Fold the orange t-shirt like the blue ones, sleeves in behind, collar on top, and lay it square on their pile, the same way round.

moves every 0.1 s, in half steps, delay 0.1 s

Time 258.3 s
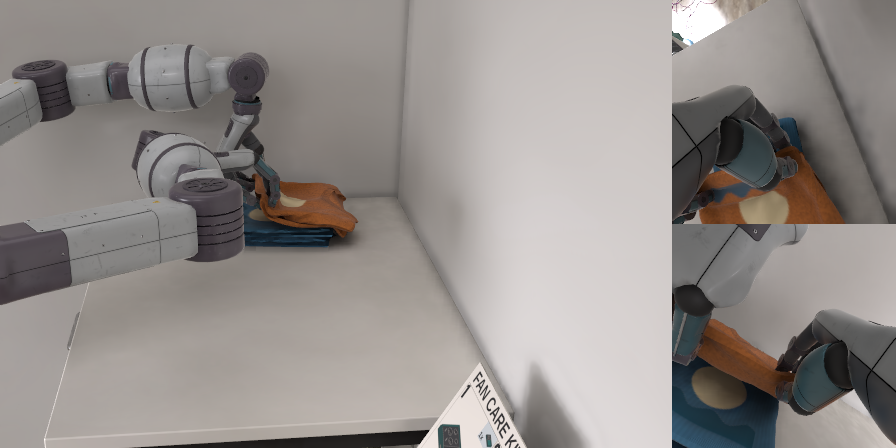C523 R465677681554583511582445517002t520551651i531573654m507573654e456637562 L461676716550584519579446528002t526452652i530428654m506431653e347625705

R475520496500500504500 L474520498
R477518497500500504500 L477518497498502504500
R479516496 L479516496
R481514497499500502500 L481514497
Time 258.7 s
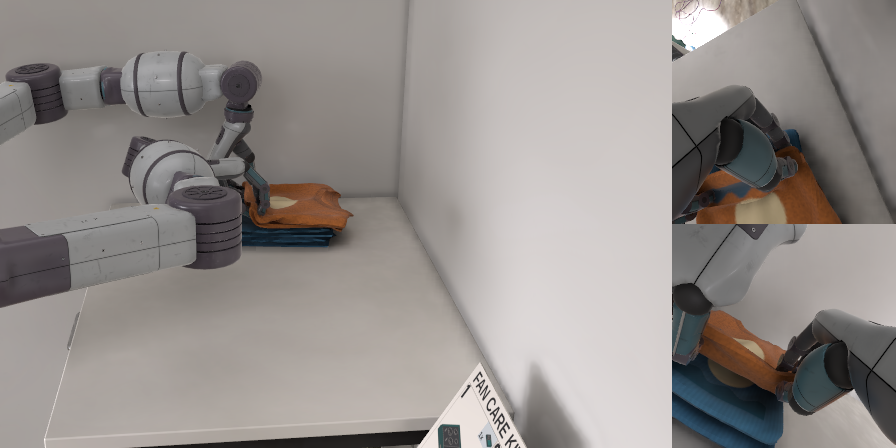C523 R460681680552585511583447518002t520551651i531572654m507573654e455641563 L455681715549586517581448528002t526452652i530428654m506431653e343627706

R486512497499500502500e498502504 L486512497499500502500
R487510498e498500504 L487510498
R489508499499500502500 L489510499499502502500
R491508500 L489508499
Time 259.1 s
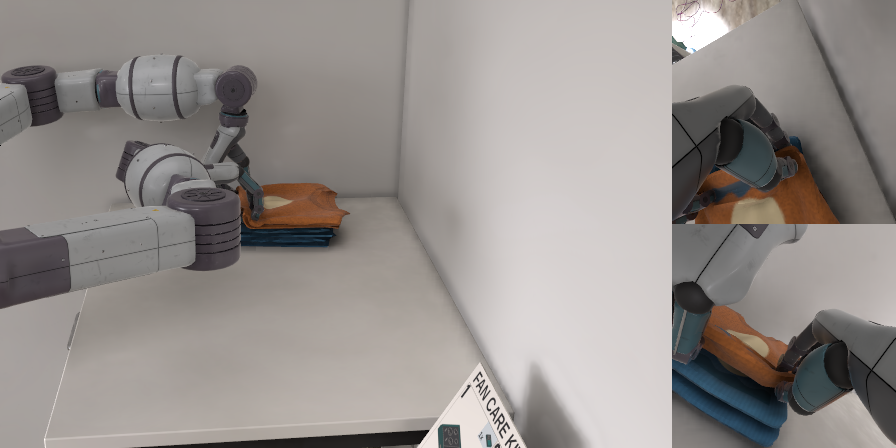C523 R457683680551585511583448518002t520551651i531572654m507573654e455642564 L452683714548586517581449528002t526452652i530428654m506431653e340628706

L493506501499500502500
R498504499 L497504501
R500502500t505525489m500489495
hold
hold
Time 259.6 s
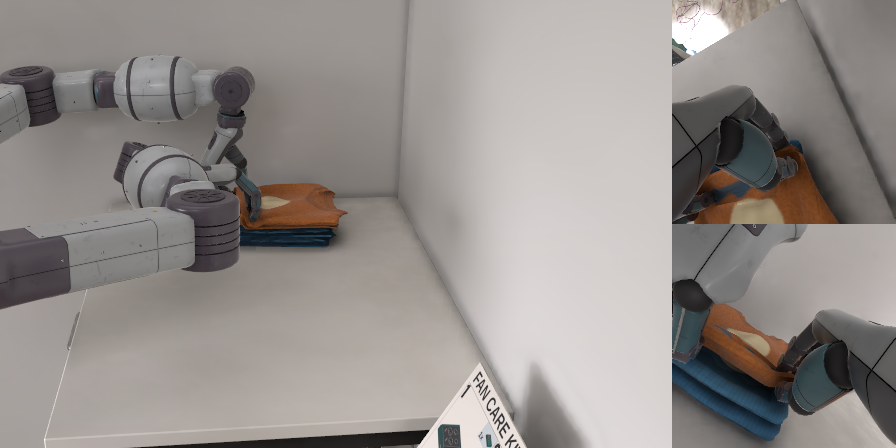C523 R456684680551586511584448518002t520550651i531572654m506573654e455643564 L451683714548586517582450528002t526452652i530428654m506431653e339629707

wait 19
R498502499 L498504499
R496504496 L496506496
R493506496 L493506496
R492506498 L490508497
R491506500 L492508498
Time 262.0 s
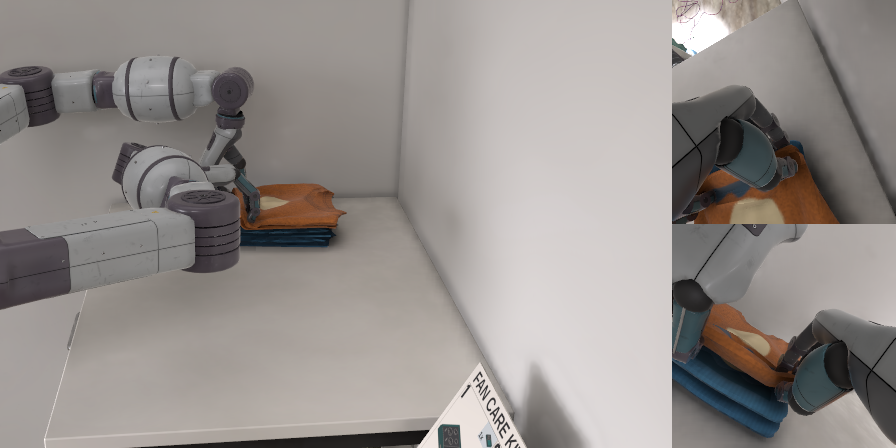C523 R455684679551585511584448518002t520550651i531572654m506573654e455643564 L450684714548586517582449528003t526452652i530428654m506431654e338629707

R494506499 L494508499
L497508501
hold
R499504502
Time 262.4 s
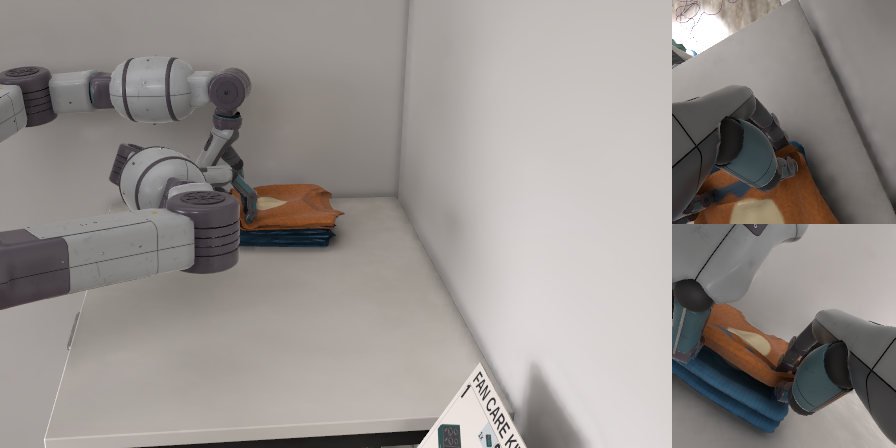C523 R454685679551585511584448518002t520550651i531572654m506573654e455644564 L449684713548586517582449528003t526452652i530428654m506430654e337629707

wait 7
Rt504524490m500490496 Lt499472488
R500504500499500502500t503516494i498487495m500493497 L501506503499500502500t498480493i499514495m500505498
R499502502500500504500t502499500i498498499m500500499 L499506502498500504500t496497499i500503499m500497500
Rt501493502i499501500m500501500 L499504502t496504501i500499500m500497501
R500502500498500504500t501488502i500505500m500504500 L499504502498500504500t496508500i500496500m500494500
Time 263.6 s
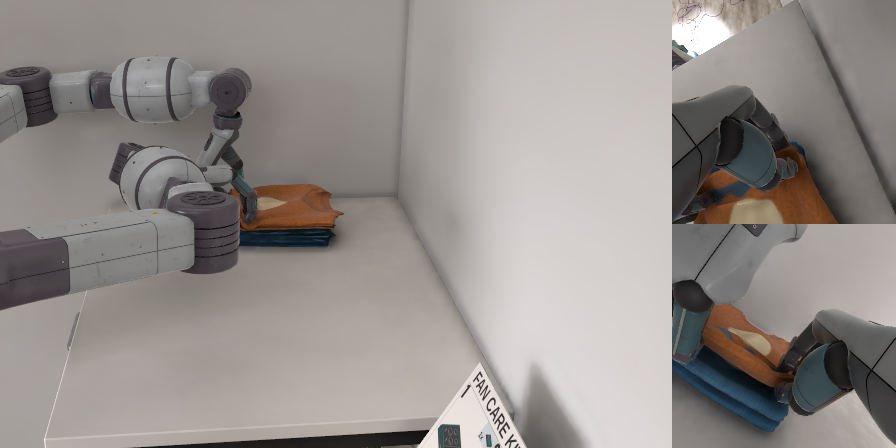C523 R454685679550586511584449518005t520548652i530573654m506574654e454644564 L449684713547587516582450528005t525454653i530428654m506428654e337629707

R498502499497500505500t502490502i500503501m500502501 L500502500499500506500t496505500i500498500m500498500
R497500501499500506500t501486501i500505500m500505500 L500498500499500506500t497507500i500494500m500495500
R497500501499500506500t501488502i500502500m500502500 L500496500497500505500t498504500
R497498501499500506500t501484502i500504500m500504500 L497496501497500505500t500507500i500492500m500495500
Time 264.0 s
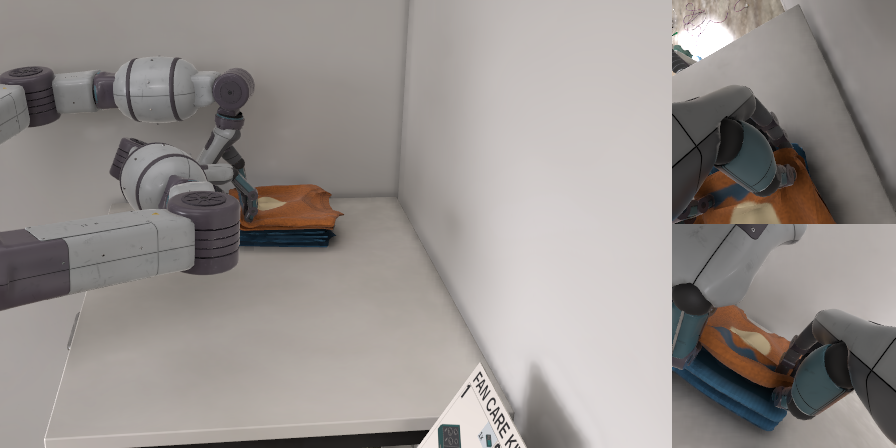C523 R453684679547588510586452518016t522542652i530578655m506578654e455644564 L448684713544589516584454529017t520462653i530424654m506423654e339629707

R496498500498500508500i500501500m500501500 L497494501498500508500t501501500i500496501m500499500
R496498500497500510500t500484501i500504500m500504500 L496494500497500510500t501503500i500496500m500496500
R496498500497500510500t499489501i500501500m500502500e501496498 L496492498497500510500t501501500e515488496
R496492500498500513500t499490500i500505500m500505500 L494492499496500512500t501505500i500496500m500494500
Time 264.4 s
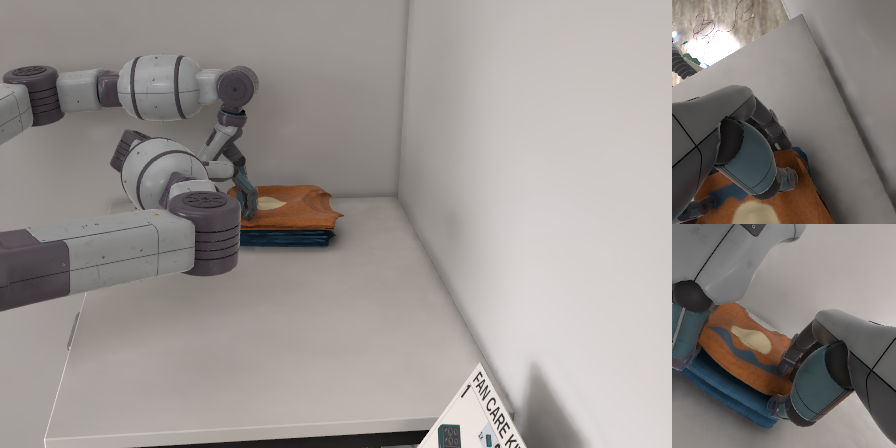C523 R452683679542591509589457519034t522527654i530581655m506582654e455644564 L447683713539591514586459530026t521465653i530418654m506419654e341628706

R494488499497500514500t499499500i500503500m500503500 L494486499495500513500t500501500i500499500m500498500
R493484496497500514500t500502499i500506500m500506500e504486497 L494484499495500513500t500504500i500497500m500496500
R494478499497500514500t500506500i500503500m500503500e504472497 L496480500495500513500t500502500i500499500m500499500
R496472500497500514500t500501500i500506500m500506500e504456497 L496476500495500513500t500505500i500495500m500496500e524476492
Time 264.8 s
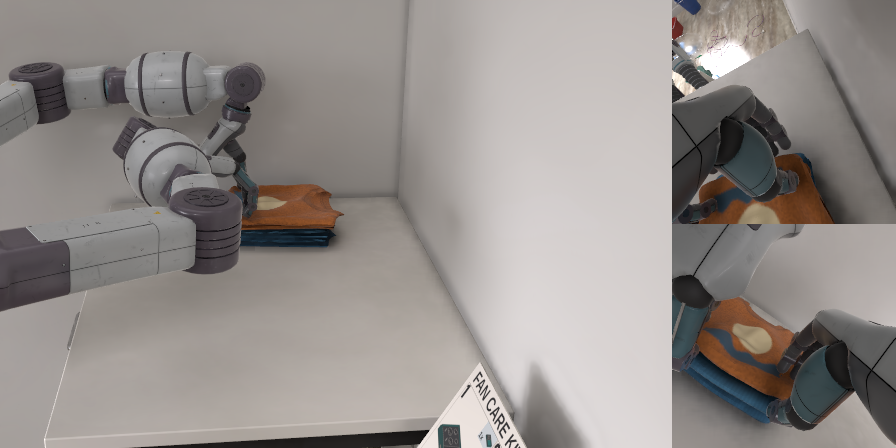C523 R451681678533594507592466520042t522524653i530586655m506587655e455643564 L446680713531595511589468531033t521469653i530415654m506415654e345626705

R497468501497500514500t500496500i500507500m500507500e504446497 L498470499495500513500t500507500i500493500m500493500e527462487
R501464498497500514500t500491500i500510500m500510500e503440495 L500464500495500513500t500510500i500490500m500490500e530454486
R503460499497500514500e501438494 L504462500495500513500t500510500i500491500m500490500e535444480
R508458502498500513500e499436493 L506462501495500513500i500494500m500494500e532434476
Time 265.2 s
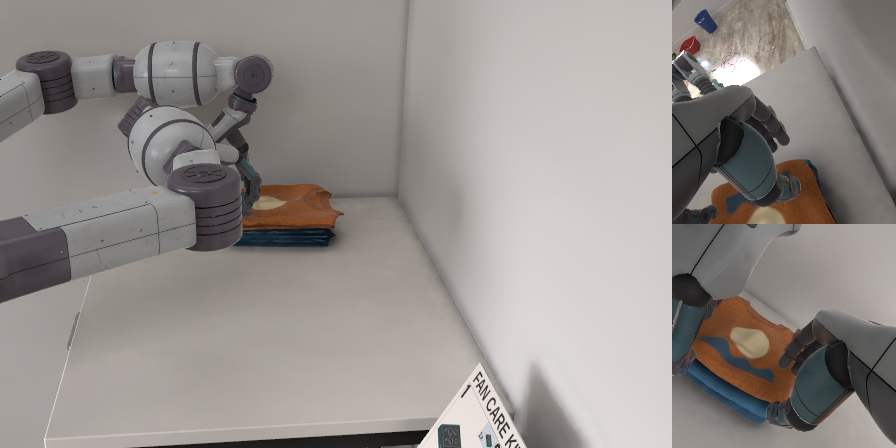C523 R450674678523597505595476520055t522520654i530596655m505596655e456633563 L445673713521597507592478532050t521477653i530406654m506406654e350620703

R511462501497500510500e498442495 L509464500496500512500e535434475
R513464502498500508500e498454495 L513464502498500508500e530440475
R511470501499500506500e498460495 L513470502e526454480
R506484501e500474496 L508484502501500503500e515476488
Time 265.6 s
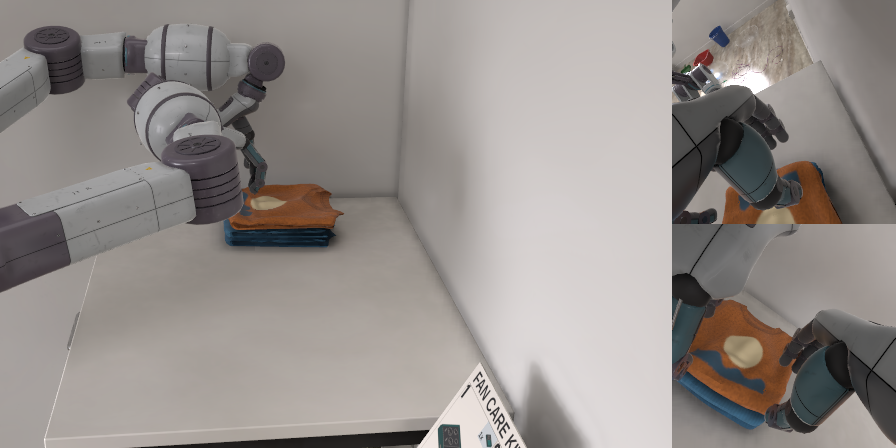C523 R452667678517599503596483520060t521518654i530598655m505598655e455621562 L447666713514599505594485532059t521482653i530402654m506402655e357607699

Le504494496
R499500502
hold
hold
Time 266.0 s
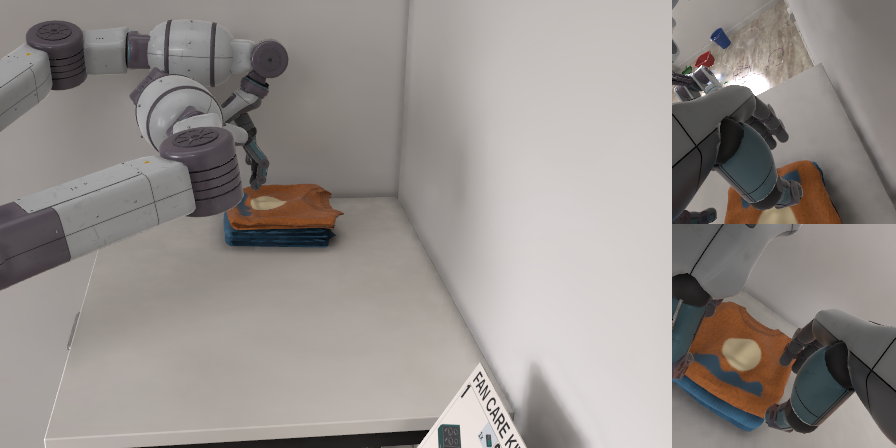C523 R452665679516599503597484521060t521518654i530598655m505598655e455617562 L447665713513599505594486532059t521482653i530402654m506402654e359604697

hold
hold
L499500497
hold
L500500500
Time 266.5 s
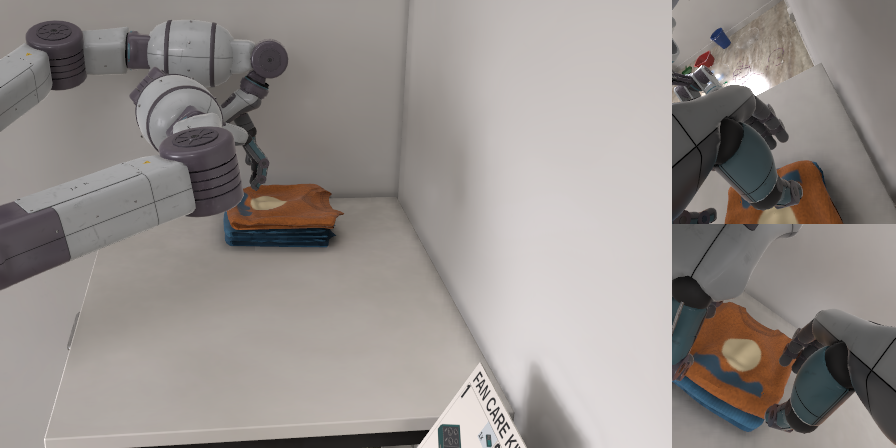C523 R452665679516599503597484520060t521518654i530598655m505598655e455617562 L447665713513599505594486532059t521482653i530402654m506402654e359604697

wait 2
R503500499502500501500t500505500i500497500m500496500 L502500501t500494500i500503500m500504500
R504500496i500499500m500499500 L504500502501500498500t500493500i500505500m500505500
R505500494502500501500t500512498i500494499m500497499 L505500503503500499500m500505500
R505500494501500503500t500502500i500498500m500498500 L507500504504500497500t500496500i500505500m500505500
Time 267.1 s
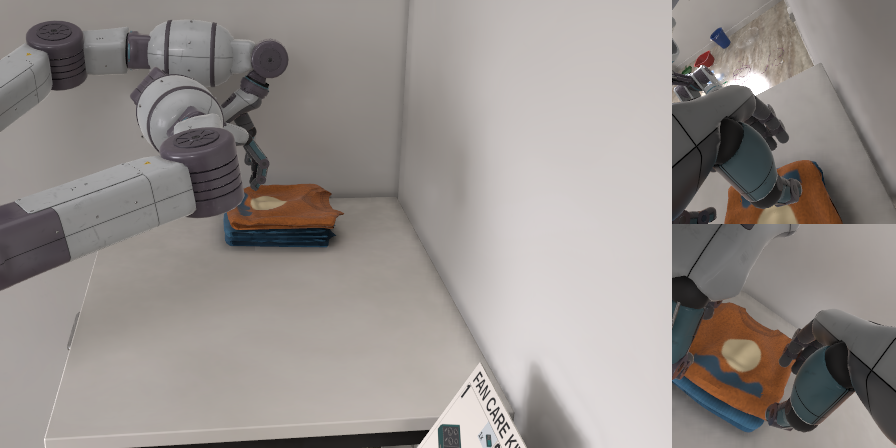C523 R453665678516599504597484520055t522521654i530596655m506596655e456618561 L448665713514599506594485532052t521478653i530405654m506405654e359604697

R508500493503500504500t500503500i500497500 L508500506504500497500t500497500i500504500m500505500
R510500494504502502500t500507499i500494500m500496500 L507500508504500497500t500497500i500504500m500505500
R511500492505502503500t500498500i500499500m500499500 L508500506505500498500t500497500i500504500m500505500
R509500491505500503500i500501500 L510500507506500496500t500496500i500504500m500505500
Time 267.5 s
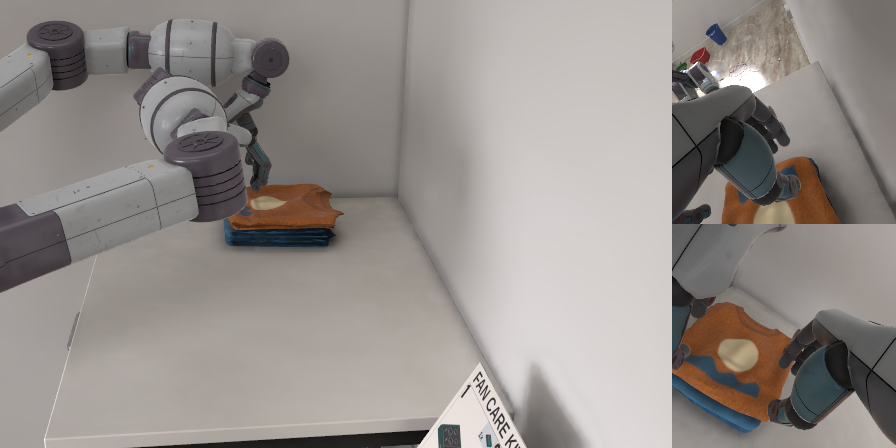C523 R454665677514599506597485520045t522527653i530592654m506594654e457618559 L449665715515598508593483532042t521474653i530410654m506411654e360604697

R513502488505500503500 L513500509506500496500t500496500i500504500m500505500
R513500487505502503500 L515500510506500496500t500496500i500504500m500505500e508488493
R516500486507502504500 L517500511509500496500t500496500i500504500m500505500e510490494
R519500485507500504500 L517498511510502494500t500496500i500504500m500505500
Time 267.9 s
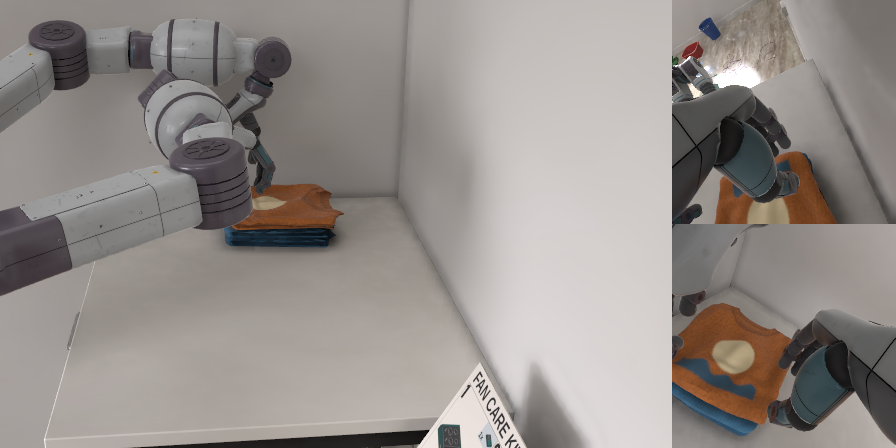C523 R456665675512599509597486518049t521524653i530593654m506593654e460620555 L452665717517598512593480531033t521469653i530415654m506417654e361603696

R522504484508500506500 L519502512510502494500t500496500i500504500m500505500
R522504487508502506500 L521502515512500495500t500496500i500504500m500505500
R526506484509502504500 L523504516512500495500t500496500i500504500m500505500
R526506484511502505500e519512467 L525504517513500493500t500495500i500504500m500505500
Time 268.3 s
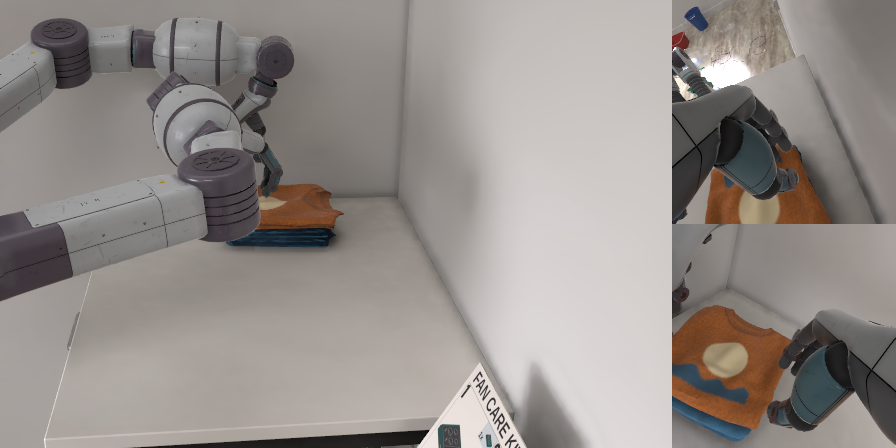C523 R460666672509599515598489517049t521523653i530593654m506593654e464623549 L456665720521596519592474529022t522465653i530420654m506424655e363602695

R530506484513502506500e520510461 L525504517513500491500t500495500i500504500m500505500
R530506484511502505500e519516462 L525504517513502491500t500495500i500505500
R533508483511502505500e519520462 L526504520515502492500t500495500i500505500
R532512485512502508500 L528508521515500492500t500495500i500505500
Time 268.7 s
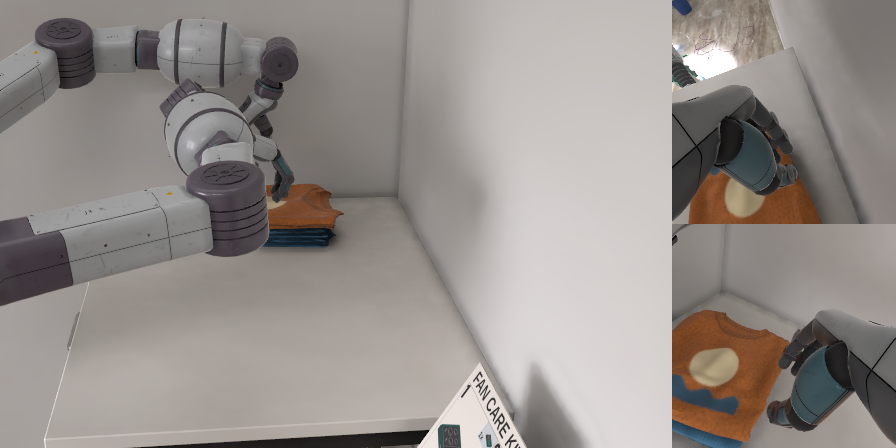C523 R466666669505597522599491515049t521523653i530593654m506593654e468625542 L461665724526592527591467525011t522459653i530425655m506429655e365602694

R536510487512502508500 L529506522515500492500t500495499i500503499m500501499
R536512487513502506500 L528508521513500491500t500499500i500501500m499500500e513494493
R535514488513502506500 L526510520513502491500t499500500e512496495
R536512491513502506500 L525508517513502491500m500499500
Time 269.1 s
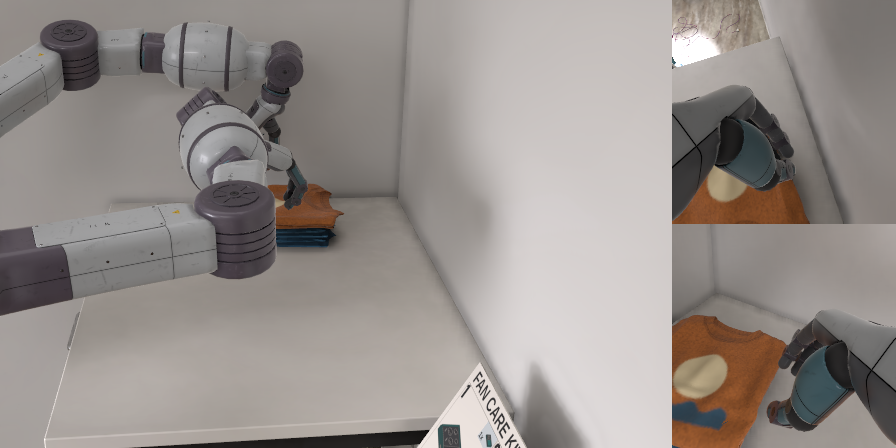C523 R473669667501595530599495513049t521523653i530593654m506593654e472630534 L467667728531588536589459522003t522454653i530430654m506431654e368602693

R535514493511502505500 L525510517513500493500
R535516493511502505500 L525512517513500493500
R532516494511502505500 L523512516513500493500
R530516493511502505500 L521510515513500493500
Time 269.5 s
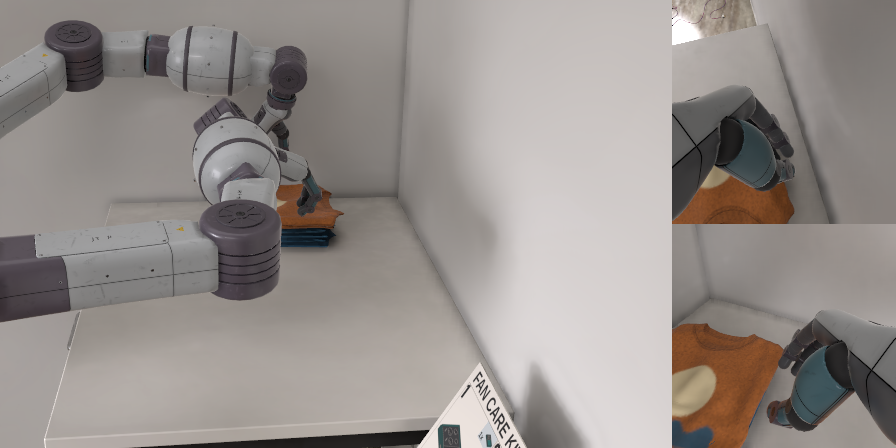C523 R480671666497593538599499511049t521523653i530593654m506593654e474636528 L473669733536582544587453517004t521455653i530429655m506430654e370603692

R530514495509502504500 L520508514512500495500
R529514497507502504500e505514482 L518510513510502494500
R525514499507502504500e504510484 L518510513509502496500
R523510498507500504500 L514510512507500495500
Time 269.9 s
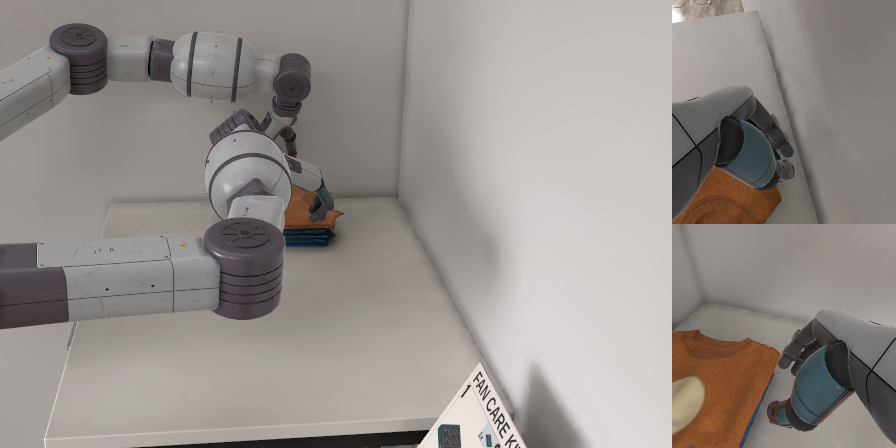C523 R486675665494590543600502510049t521523653i530593654m506593654e475640524 L477670736539577550585448513005t521455653i530429655m506430654e372604691

R519510498 L513506509
R517510497 L512506508503500499500
R513508500 L510504507
R513506502 L509506509
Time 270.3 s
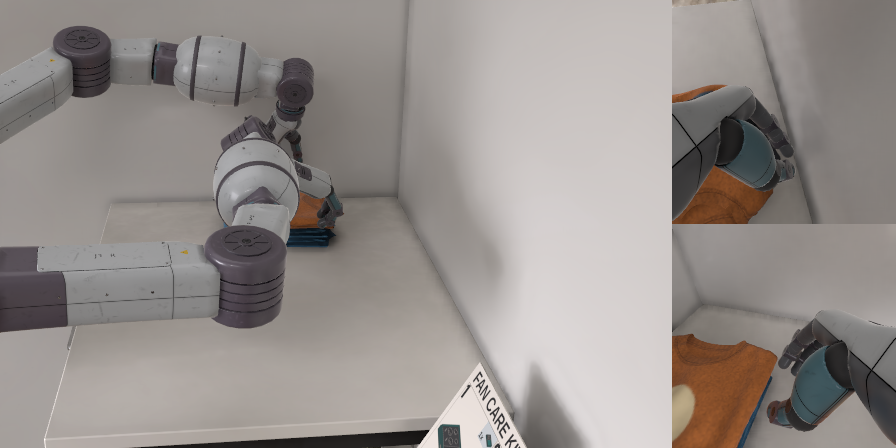C523 R490677665493589546599503510049t521523653i530593654m506593654e475642522 L480672738541574553584446511005t521455653i530429655m506430654e374606690

R511506501 L508504506
R508506502 L507504504
R509506500 L504502504e507496495
R509504500 L504502504
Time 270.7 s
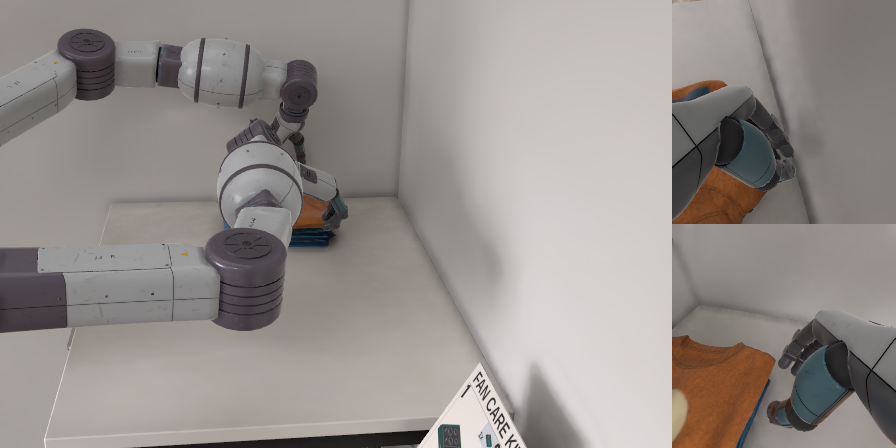C523 R493678665493589546599503510049t521523653i530593654m506593654e475643522 L482673740541574553584446511005t521455653i530429655m506430654e376607690

hold
L502500501
hold
hold
hold
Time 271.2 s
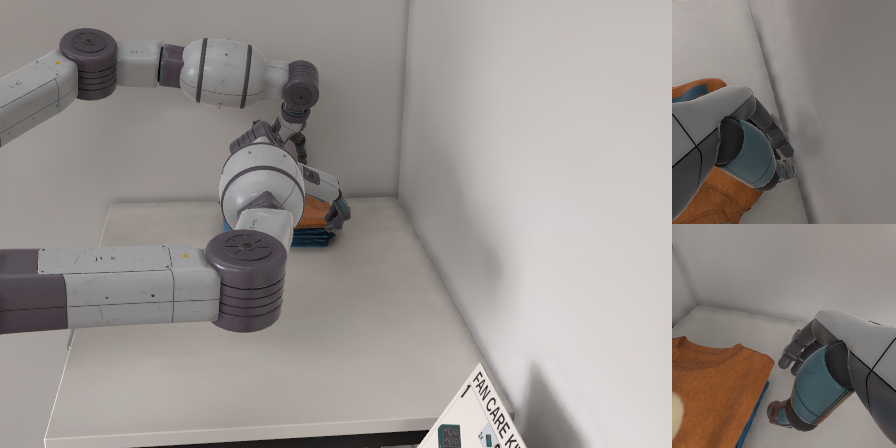C523 R494679665493589546599503510049t521523653i530593654m506593654e475643522 L482673740541574553584446510005t521455653i530429655m506430654e377606689

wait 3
R500502500 L501502503
R500504500 L501504503
R500506500 L502506501
R500506500 L501506498
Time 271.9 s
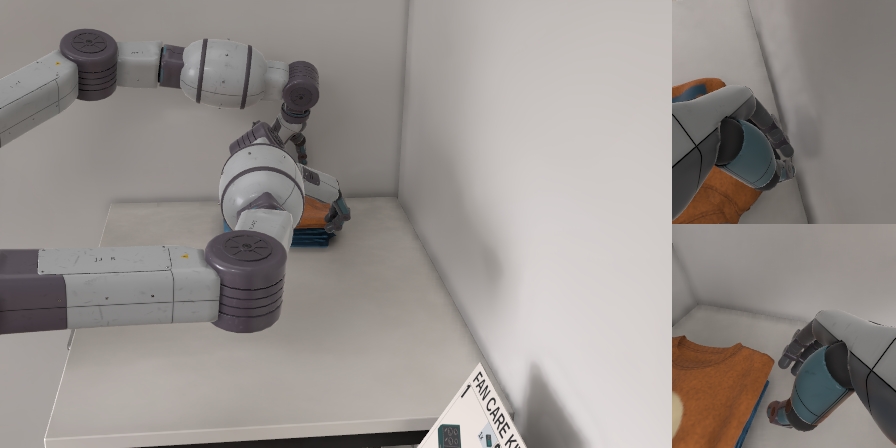C523 R494679665493589546599503510049t521523653i530593654m506593654e475644522 L483674741541574553584446510005t521455653i530429655m506430654e378607689

R500506500 L500506500
R500506500 L500506500
R500506500 L502508501
R500508500 L503510499
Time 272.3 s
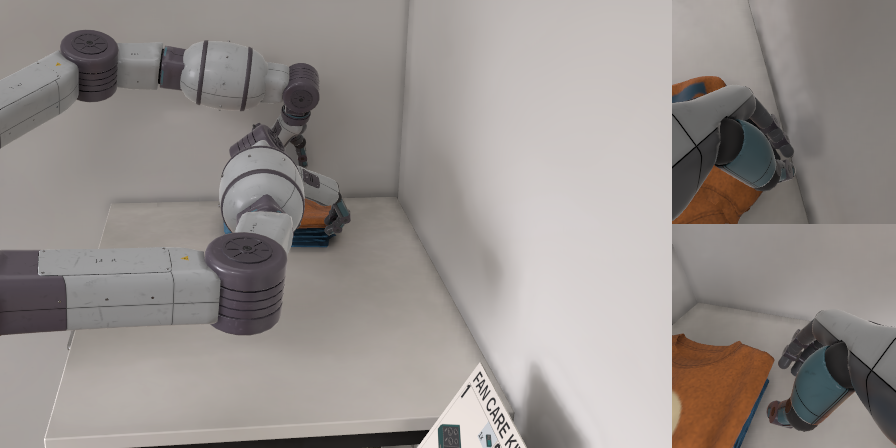C523 R494680665493589546599503510049t521523653i530593654m506593654e475645522 L483675740541574553584446510005t521455653i530429655m506430654e378607689

R500508500 L502510501
R500510500 L502510501
R500510500 L502510501
R500510500e500500500 L501512498
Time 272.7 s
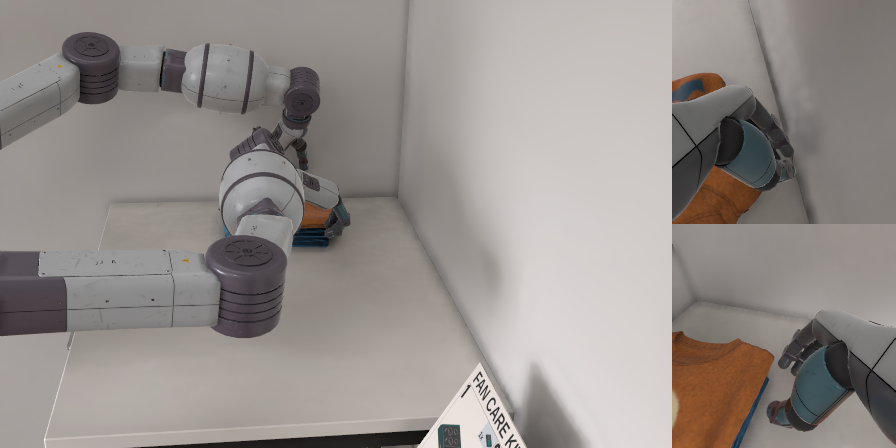C523 R494682665493589546599503510049t521523653i530593654m506593654e475646522 L483677741541574553584446510005t521455653i530429655m506430654e378608689

R500510500e500498500 L500512500
R500510500 L502512501
R499514502 L502514501
R500516504 L503516499
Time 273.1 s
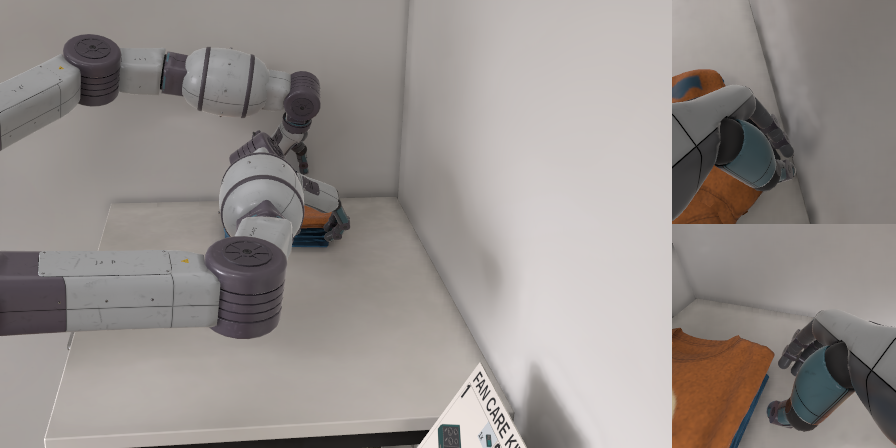C523 R494684665493589546599503510049t521523653i530593654m506593654e475646521 L483680741541574553584446510005t521455653i530429655m506430654e379609689

R499514506 L503516499498500499500
R499510506 L502516496
R498506508 L500512496496500498500
R498504513 L501510494496500500500
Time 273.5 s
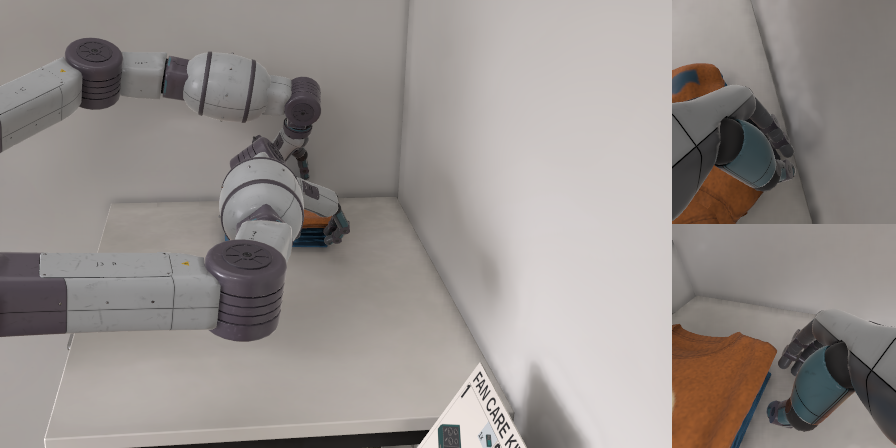C523 R494687666493589546599503510049t521523653i530593654m506593654e475648522 L484683740541575552584446511005t521455653i530429655m506430654e379611689

R497502514 L502506492496500500500
R497502514 L502506487494500499500
R498500513 L502502487494500499500
R498500513 L502502487494500499500
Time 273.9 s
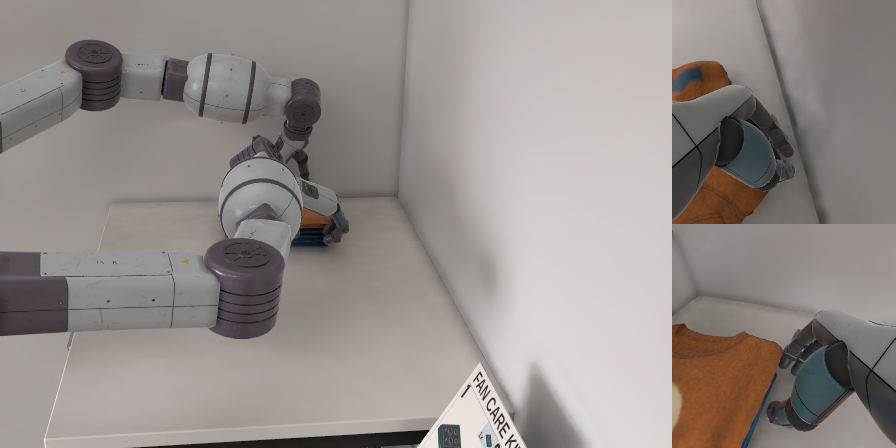C523 R493688669493589546599503510049t521523653i530593654m506593654e474648525 L484684738542576549583446513005t521455653i530429655m506430654e379612689

R498500513 L502500487494500499500
R499500511 L501502489492500498500
R500498509 L502500492494500499500e501496498
R500500509e498492508 L501502494494500499500
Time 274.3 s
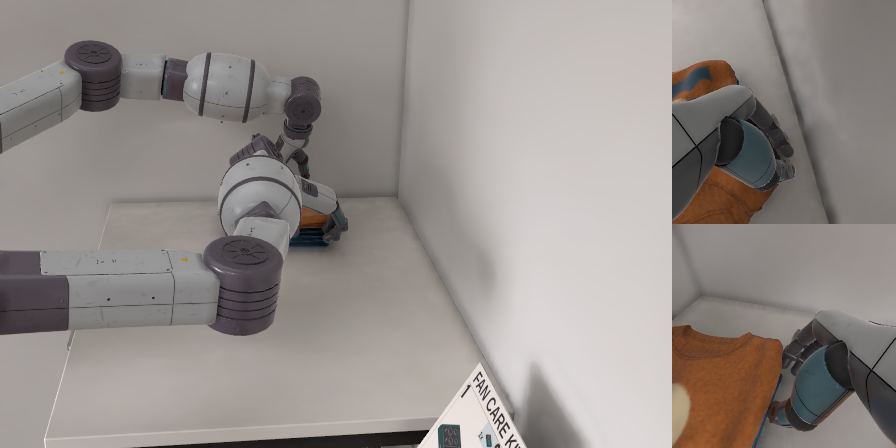C523 R493687671493589546599503510049t521523653i530593654m506593654e473648528 L485685735542578546583446516005t521455653i530429655m506430654e379613690

R498502508 L502500492494500499500
R497500510 L501498494494500499500
R496502509 L499502493
R498502508 L501500494496500500500
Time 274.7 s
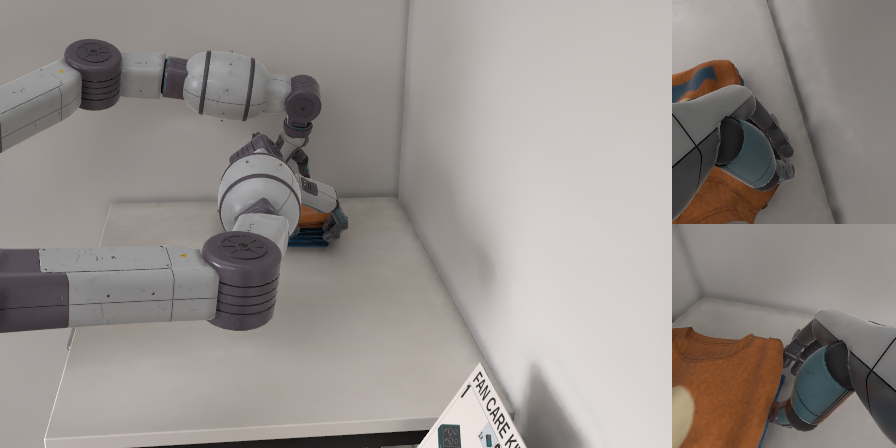C523 R493687673493589546599503510049t521523653i530593654m506593654e473647529 L485685734543580543582446518005t521455653i530429655m506430654e379612689

R499502506t500499500 L503500495
R498502508 L503502495496500498500m500500501
R498502508 L501502494496500498500
R498502508 L501502494496500500500
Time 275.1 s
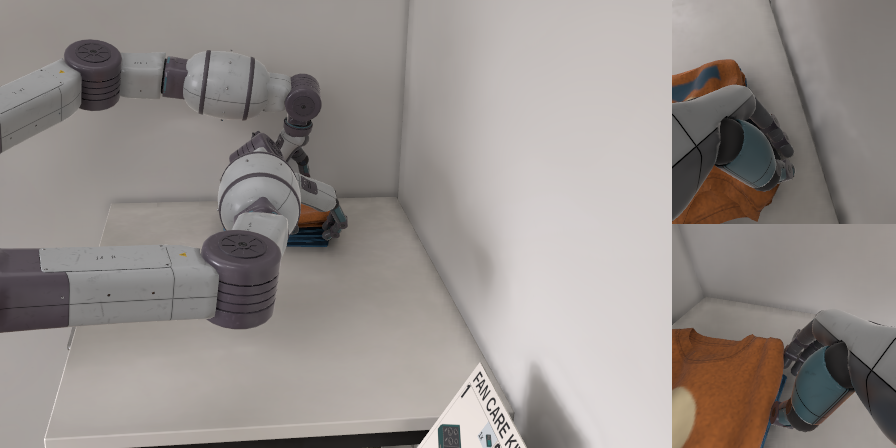C523 R493687674493589546599503510049t520523653i530593654m506593654e473647530 L485685733543580541582446519004t521455653i530429655m506430654e379612690

Rt503499501i500500501
Lm499499500
Rt504499501
Rt505499500
Rt505498500
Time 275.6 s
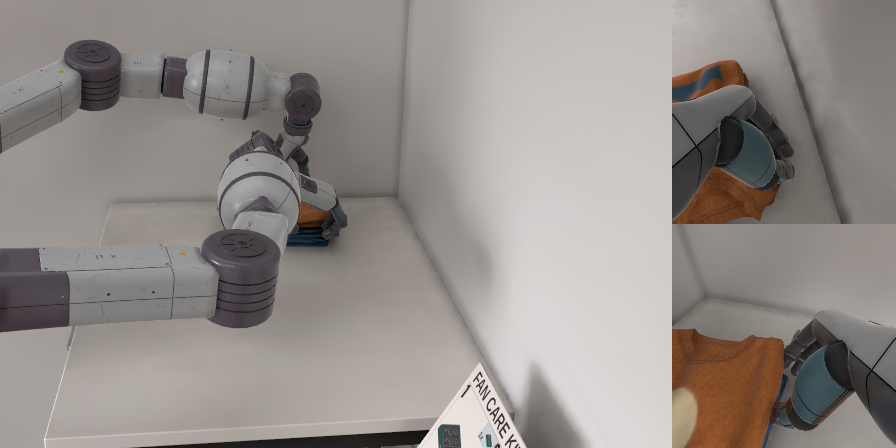C523 R492687674493589546599503510050t519523653i530593655m506593654e472647531 L485684732543581540582447519004t521455653i530429655m506431654e379612690

Rt506498500 Lm499498501
Ri500499499
hold
Lm500498500
Rt506499501
Rt506500501
Lm500497501
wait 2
Ri500501500
Lm499496502
Rt504501500
hold
